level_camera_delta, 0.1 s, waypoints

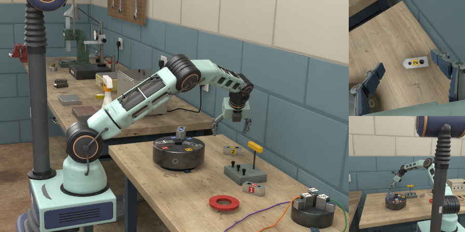R 241 590 1906, -4 82 58, 100 -1 9, 111. Base. Camera 690, 1 27 96, 100 -3 0

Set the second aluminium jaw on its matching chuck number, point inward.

R515528506505512501500 B501501500
